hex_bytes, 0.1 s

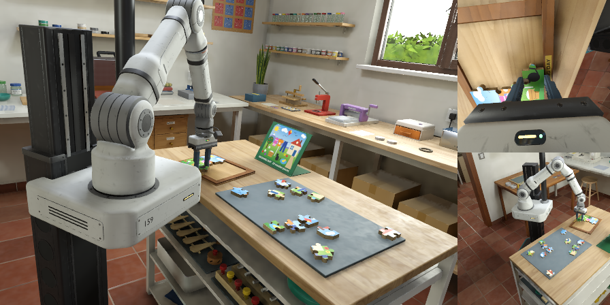R -69 475 1262, 0 100 0, -70 0 -71, 43. Base. Camera 507, 2 31 95, 100 -8 0

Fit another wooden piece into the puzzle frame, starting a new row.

801803812800800800B3F800800800
